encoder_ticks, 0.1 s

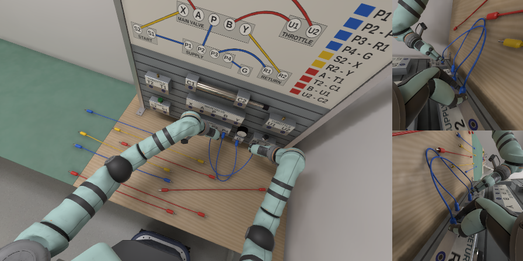R joints 59 24 15 69 85 -109 -65, 682 -258 91, 58 -3 -81, -2 100 -5, 1, tips 13 30 104, 13 51 106, 6 38 53. L joints 78 11 -32 55 73 -70 -45, 685 -61 91, 57 2 -82, 3 100 5, 2, tips 15 -29 104, 13 -50 106, 6 -38 54. Torso joints 183. Base. Camera 256 -41 809, 50 7 -86, 31 -94 11
2716,2319,2215,2834,3015,810,1314,1,13,30,104,13,51,106,6,38,53,2936,2176,1687,2676,2882,1250,1532,2,15,-29,104,13,-50,106,6,-38,54,183,0,0,2048

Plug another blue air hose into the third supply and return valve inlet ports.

2726,2320,2216,2811,3007,821,1298,0,13,44,99,15,38,101,6,38,53,2947,2168,1691,2643,2885,1262,1509,0,14,-42,100,16,-35,100,6,-38,54,183,0,0,2048
